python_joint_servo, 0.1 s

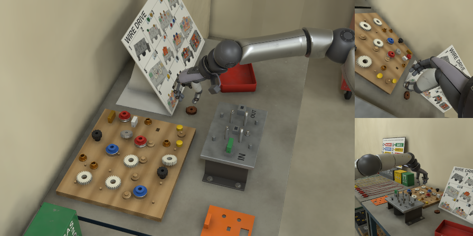R joints 137 64 42 89 -95 -56 41, 566 -366 170, 1 -1 -100, 96 -29 1, 26, tips 12 20 105, 20 59 105, 5 58 105, -8 34 56. Torso joints 693. Base. Camera 503 636 1075, 7 -71 -70, -100 -10 1
arm.servo_j([2.398, 1.126, 0.735, 1.559, -1.660, -0.982, 0.708])
arm.gripper.move(0.026)
arm.move_thumb(0.012, 0.020, 0.105)
arm.move_index(0.020, 0.059, 0.105)
arm.move_middle(0.005, 0.058, 0.105)
arm.move_ring(-0.008, 0.034, 0.056)
torso.move(0.693)
base.move(0.000, 0.000, 0.000)

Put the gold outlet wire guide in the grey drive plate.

arm.servo_j([2.230, 0.977, 0.775, 1.206, -1.483, -0.907, 0.533])
